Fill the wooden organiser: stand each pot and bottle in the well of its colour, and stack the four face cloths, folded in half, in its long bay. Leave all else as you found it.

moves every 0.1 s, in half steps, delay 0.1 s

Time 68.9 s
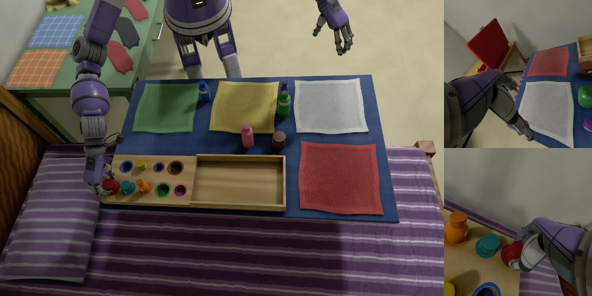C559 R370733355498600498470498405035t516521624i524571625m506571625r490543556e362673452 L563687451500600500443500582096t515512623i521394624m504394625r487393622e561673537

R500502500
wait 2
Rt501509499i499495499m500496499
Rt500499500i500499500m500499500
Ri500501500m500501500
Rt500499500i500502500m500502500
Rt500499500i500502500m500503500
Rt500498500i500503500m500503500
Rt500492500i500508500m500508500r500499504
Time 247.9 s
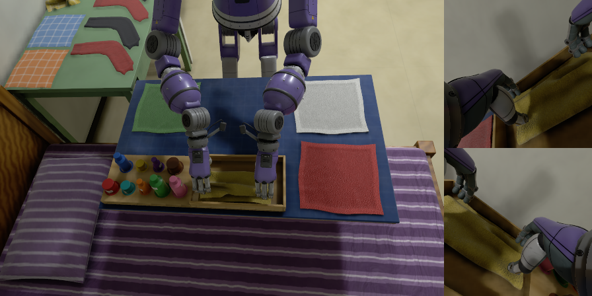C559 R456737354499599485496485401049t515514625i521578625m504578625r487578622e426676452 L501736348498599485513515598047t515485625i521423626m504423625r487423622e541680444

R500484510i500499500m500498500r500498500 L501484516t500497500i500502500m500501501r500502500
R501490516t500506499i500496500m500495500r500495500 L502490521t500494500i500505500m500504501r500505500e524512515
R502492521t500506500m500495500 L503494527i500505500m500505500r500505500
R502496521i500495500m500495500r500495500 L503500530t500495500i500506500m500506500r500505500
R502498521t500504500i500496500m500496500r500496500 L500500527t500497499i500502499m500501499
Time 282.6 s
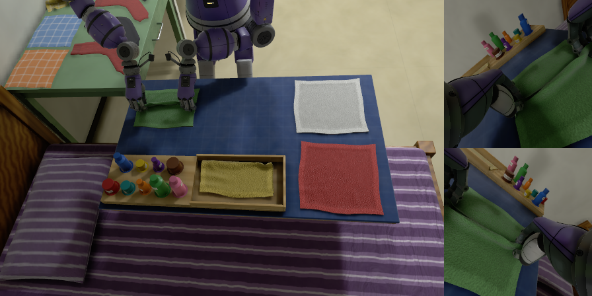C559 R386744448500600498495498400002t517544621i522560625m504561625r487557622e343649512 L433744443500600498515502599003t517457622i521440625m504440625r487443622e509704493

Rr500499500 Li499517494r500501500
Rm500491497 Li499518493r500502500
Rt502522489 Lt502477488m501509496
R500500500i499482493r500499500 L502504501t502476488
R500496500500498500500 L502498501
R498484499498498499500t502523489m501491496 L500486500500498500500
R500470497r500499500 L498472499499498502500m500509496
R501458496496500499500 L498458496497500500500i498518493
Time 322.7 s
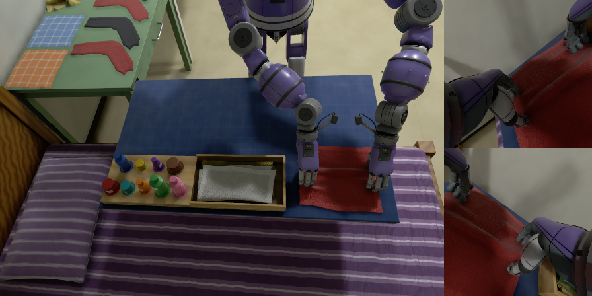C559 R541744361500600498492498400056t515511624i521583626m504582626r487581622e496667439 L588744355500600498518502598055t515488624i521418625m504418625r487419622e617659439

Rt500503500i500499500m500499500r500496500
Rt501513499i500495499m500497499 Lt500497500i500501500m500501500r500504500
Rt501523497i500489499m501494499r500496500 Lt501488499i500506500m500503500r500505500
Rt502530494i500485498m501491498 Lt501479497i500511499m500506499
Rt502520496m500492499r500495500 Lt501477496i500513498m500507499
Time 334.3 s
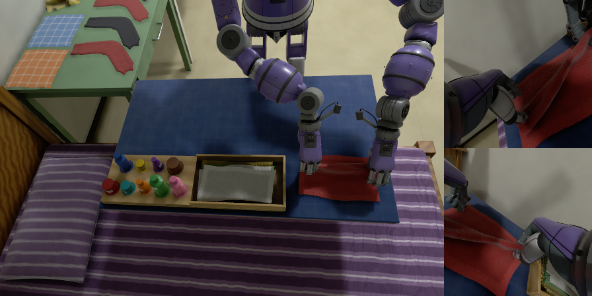C559 R541732362500600496492496400001t515543622i518559625m504560625r487554622e487666436 L588740356499600495518505598041t515481624i521425625m504425625r487426622e621659442

hold
hold
L500492500r500499500
L502484501501500498500t500503500i500497500m500497500r500496500
L501480506
L499484512
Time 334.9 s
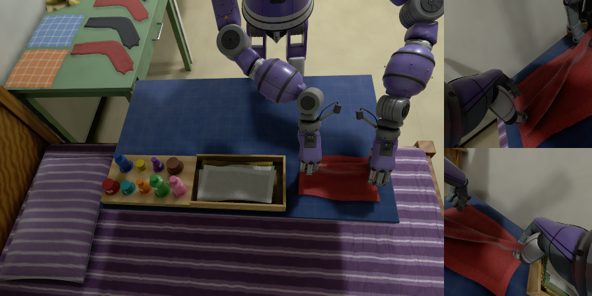C559 R541732362500600496492496400001t515543622i518559625m504560625r487554622e487666436 L588738356500600496518504598044t515482624i521424625m504424625r487423622e622657442

L502490518503500500500t500505500i500495500m500496500r500496500e515486506
L504498522t500503500i500498500m500498500r500498500
L502506518503500500500t500506500i500495500m500495500r500495500
L501514516i500496500m500496500
L500516510
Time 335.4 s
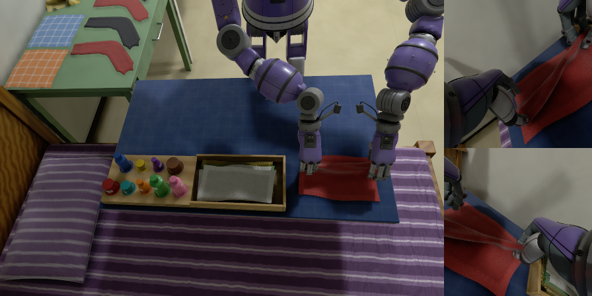C559 R541732362500600496492496400001t515543622i518559625m504560625r487554622e487666436 L588737361500600497518503598055t515488624i521418625m504418625r487418622e625656445

L501518506
L499520502
L500518500
L500514500
L500512500
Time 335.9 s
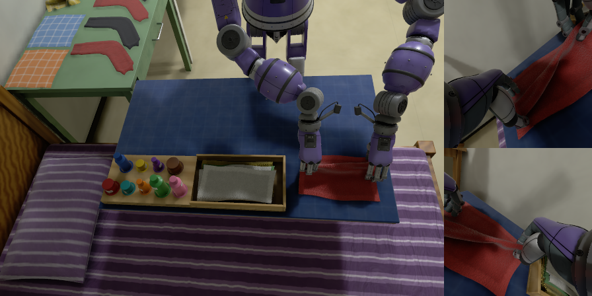C559 R541732362500600496492496400001t515543622i518559625m504560625r487554622e487666436 L588742362500600498518502598059t515490624i521416625m504416625r487416622e624658445

L500510500
L500506500
L500504500
hold
L500504500
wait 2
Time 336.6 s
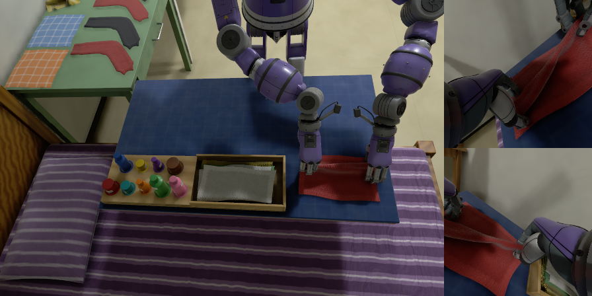C559 R541732362500600496492496400001t515543622i518559625m504560625r487554622e487666436 L588744362500600498518502598059t515490624i521416625m504417625r487416622e623659444

Lt500503501i500497500m500496501r500497500
hold
Li500497500m500496500
Lt501503500i500499500m500497500
Lt501506500i500498500m500495500r500497500
Lt501507499i500498500
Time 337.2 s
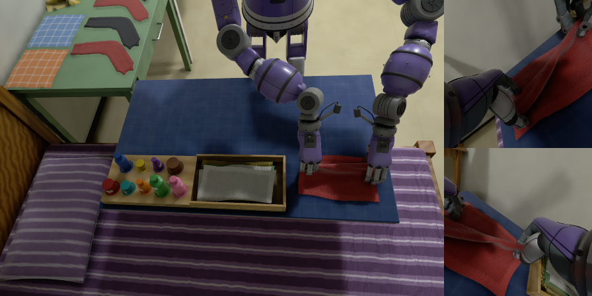C559 R541732362500600496492496400001t515543622i518559625m504560625r487554622e487666436 L588744361500600498518502598063t515491625i521413625m504412625r487413622e623659444

Lt501511499i500496500m500493500r500495500
Lt501510499
Lt501509499
Li500499500
R500500500 Lt500507499i500497500m500496499r500498500
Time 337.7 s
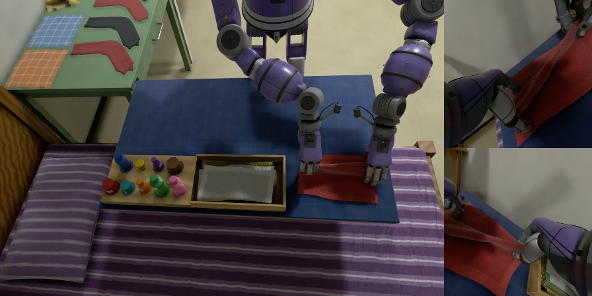C559 R541732362500600496492496400001t515543622i518559625m504560625r487554622e487666436 L588744361500600498518502598078t515500624i521409625m504406625r487408622e623659444

Lm500496500
Lt500507500i500495500m500494500r500496500
hold
Lt500506500i500495500m501494500r500495500
Li500497500
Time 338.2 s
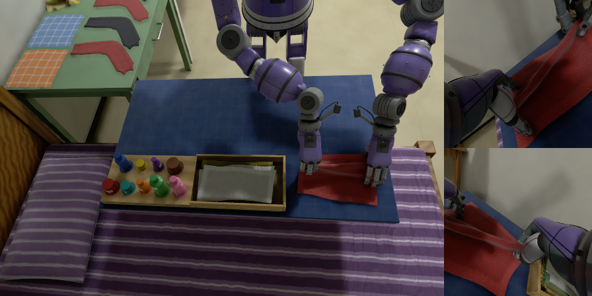C559 R541732362500600496492496400001t515543622i518559625m504560625r487554622e487666436 L588744361500600498518502598090t515507624i521404625m504400625r487404622e623659444

Lt500506498i500496500m500495499r500495500
hold
L502504501t500506498i500496500m500495500r500495500
L502504501m500496500
hold
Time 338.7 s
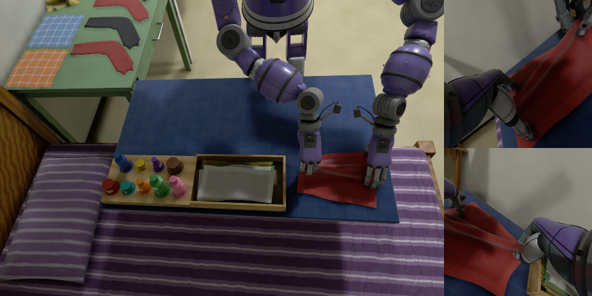C559 R541732362500600496492496400001t515543622i518559625m504560625r487554622e487666436 L588744362500600498518502598096t515513622i521397625m504393625r487396622e623659444

Lt500500499m499500500
Lt500502499i500496499m499498500r501498499
Lt500501499i500495498
Lt502500499i500495498r500498500
Lt501499500i500498499m500499500
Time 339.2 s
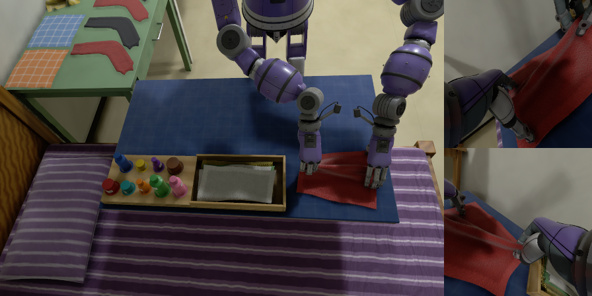C559 R541732362500600496492496400001t515543622i518559625m504560625r487554622e487666436 L588744362500600498518502598096t515515621i521394624m504392625r488394621e623660444

Lt501498500i500501500m500500501
Lt500497501
Lt500496501i500501501m499501501
Lt501496501m499501500
Lt502496501m499502500
Lt503496501
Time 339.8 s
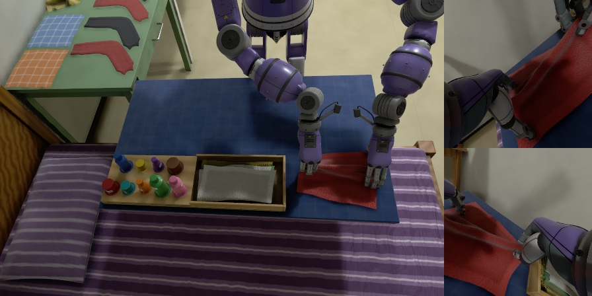C559 R541732362500600496492496400001t515543622i518559625m504560625r487554622e487666436 L588744362500600497518503598096t516511622i521394624m504392625r487393622e623660445

hold
Lm500502500
Lm500503500
hold
Lt500498500
Lt498498500
hold
Lt501499501
Lt497498501
Lt501499501
Lt499499500
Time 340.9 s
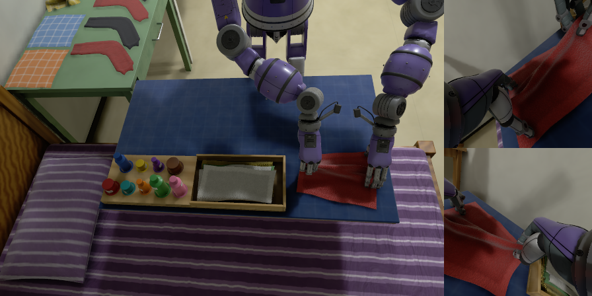C559 R541732362500600496492496400001t515543622i518559625m504560625r487554622e487666436 L588744362500600498518502598096t517509622i521394624m504393625r487393622e623660444

Lt502499500
Lt499499500m500502501
Lt501499501
Lt498499501
Lt501499500
Lt500499500m500502500
hold
Lt502499500
Lt499498500
Lt501499500
Lt498498500
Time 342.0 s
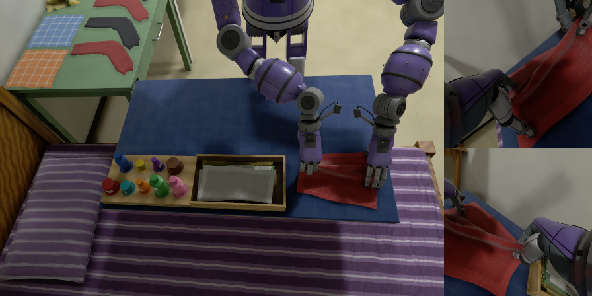C559 R541732362500600496492496400001t515543622i518559625m504560625r487554622e487666436 L588744362500600497518503598096t517509622i521394624m504394625r487393622e623660444

Lt501499501
Lt497498501
Lt501499501
Lt499499500
Lt502499500
Lt499499500
Lt502499500
Lt498499501
Lt501499501
Lt499499500
Lt500499500
hold
Lt502499500m500501501
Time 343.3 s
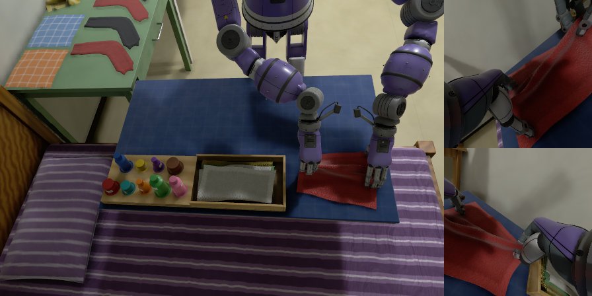C559 R541732362500600496492496400001t515543622i518559625m504560625r487554622e487666436 L588744362500600498518502598096t517509622i521394624m504394625r487393622e623660444

Lt499499500
Lt501499500
Lt498499500
Lt501499501
Lt497499501
Lt501499501
Lt500499500m500501500
hold
Lt500499500m501501499
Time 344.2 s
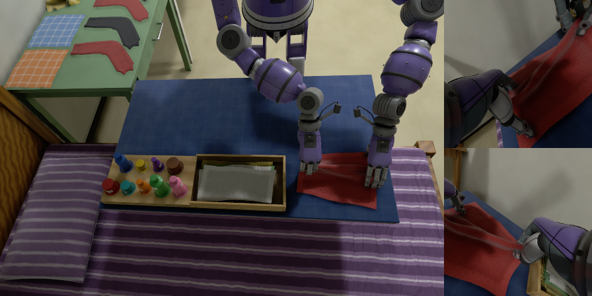C559 R541732362500600496492496400001t515543622i518559625m504560625r487554622e487666436 L588744362500600497518503598096t517509623i521394624m504394626r487393622e623660444

Lt499499500
Lt502499500
Lt499499500
Lt501499501
Lt497499501m500501501
Lt501499500
Lt500499500m499500501
hold
Lt502499500
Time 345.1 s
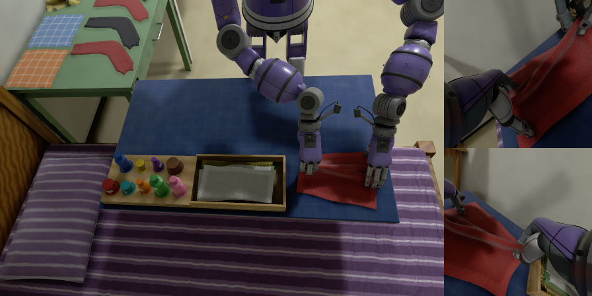C559 R541732362500600496492496400001t515543622i518559625m504560625r487554622e487666436 L588744362500600497518503598096t517509622i521394624m504394626r487393622e623660444

Lt499499500
Lt501499500
Lt498499500
Lt501499501
Lt497499501
Lt501499501
Lt500499500
hold
Lt500499500
Lt502499500m500500499
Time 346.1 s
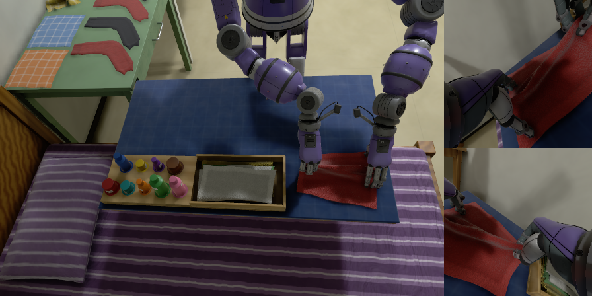C559 R541732362500600496492496400001t515543622i518559625m504560625r487554622e487666436 L588744362500600497518502598096t517509622i521394624m504394626r487393622e623660444

hold
Lt499499500
Lt501499500
Lt498499500
Lt501499501m500500501
Lt497499501
Lt501499501
Lt500499500
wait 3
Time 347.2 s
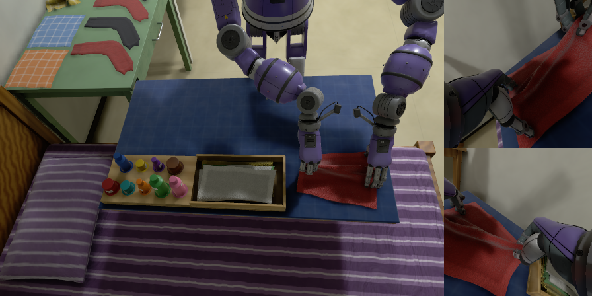C559 R541732362500600496492496400001t515543622i518559625m504560625r487554622e487666436 L588744362500600498518502598096t517509622i521394624m504394625r487393622e623660444

Lt499499500
Lt502499500
Lt498499500
Lt501499500m499500500
Lt498499500
Lt501499501
Lt498499501
Lt501499501
Lt499499500
hold
Lt500499500
Lt499499500
Lt502499500
Lt498499500m501500500
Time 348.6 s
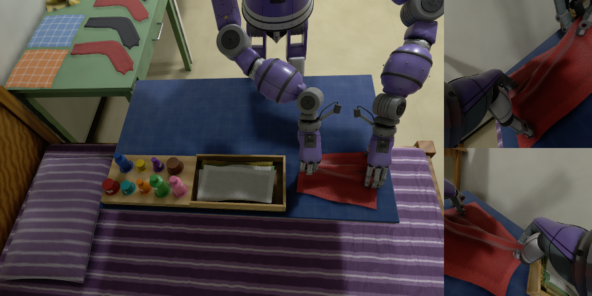C559 R541732362500600496492496400001t515543622i518559625m504560625r487554622e487666436 L588744362500600497518502598096t516509622i521394624m504394625r487393622e623660444

Lt501499501
Lt498499501
Lt501499500
L499500502494500501500t500499500
L500498503489500502500t499499500
L500494507485500504500t502499500m499500500
L502494511483500503500t498499500
L501496513486502502500t502500500
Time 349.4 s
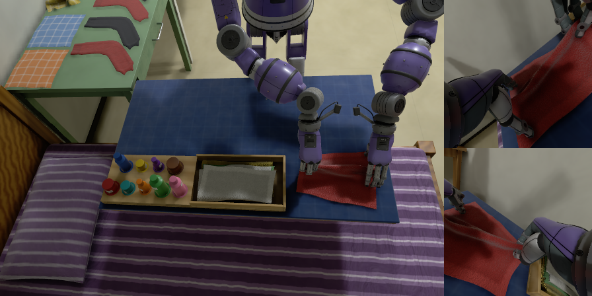C559 R541732362500600496492496400001t515543622i518559625m504560625r487554622e487666436 L588743362499600491518509598096t516508622i521394624m504394625r487393622e625661448

L501498513t498501500
L501500516497500500500t502502500
L501500516t498501500
L501500516t502502500
L502502514t499502499
